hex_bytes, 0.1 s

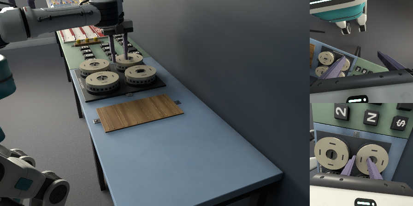R -167 433 1142, 0 100 0, 92 0 39, 44. L -525 198 1094, 0 100 0, -81 0 59, 128. Base. Camera 483, -1 51 86, 100 2 0

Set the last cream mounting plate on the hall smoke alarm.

800800800800800800891800800800800800800000800800800
